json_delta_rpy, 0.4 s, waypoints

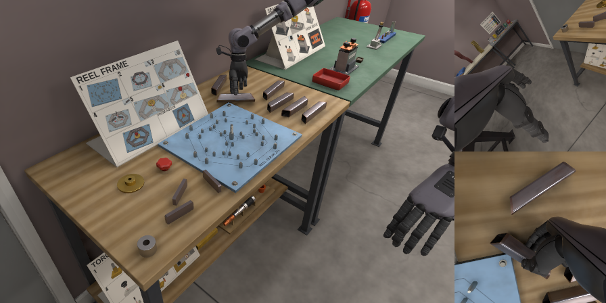R 272 -555 882, 36 67 -65, -31 -57 -76, 24, tips 14 28 124, 22 67 125, 5 67 125, -12 43 56, -28 40 50. L 416 312 1035, 0 0 -100, -100 0 0, 96, tips 15 12 123, 26 -105 124, 5 -106 125, -16 -106 122, -40 -102 103. Base. Camera 951 479 1546, -42 -67 -62, -85 52 1

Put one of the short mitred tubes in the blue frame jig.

{"right": {"position": {"x": 0.7, "y": 2.3, "z": -2.1}, "rotation": {"roll": 0.4, "pitch": -0.2, "yaw": 0.0}, "grip": 0.29, "thumb": {"thumb_x": -0.2, "thumb_y": -0.8, "thumb_z": -0.5}, "index": {"index_x": 0.0, "index_y": 2.2, "index_z": 0.0}, "middle": {"middle_x": 0.0, "middle_y": 2.0, "middle_z": 0.1}, "ring": {"ring_x": 0.1, "ring_y": 0.1, "ring_z": 0.0}, "little": {"little_x": 0.3, "little_y": -0.4, "little_z": 0.4}}, "left": {"position": {"x": 0.2, "y": 0.7, "z": 0.3}, "rotation": {"roll": 0.1, "pitch": 0.0, "yaw": 0.0}}, "base": {"forward": 0.1, "left": 0.2, "turn_left": 0.0}}
